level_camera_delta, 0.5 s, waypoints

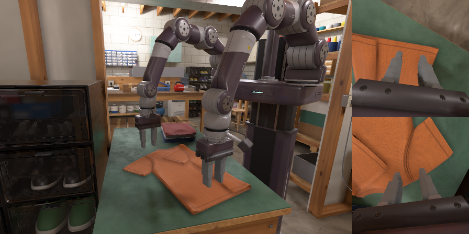R -109 291 741, 1 100 1, -86 1 -52, 36. L 111 296 486, 1 100 0, -86 1 -52, 34. Base. Camera 1178, 0 23 97, 100 -2 0

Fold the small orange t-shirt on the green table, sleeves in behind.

R440539437499500501500 L448534467500500500500 B500500500
